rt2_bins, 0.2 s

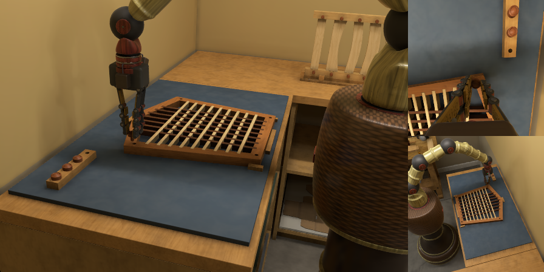R 684 192 89, -1 -1 -100, 100 7 -1, 21. Base. Camera 181 1062 537, 29 -86 -42, -94 -34 4

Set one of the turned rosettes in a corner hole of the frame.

0 128 127 128 128 128 128 255 128 128 128
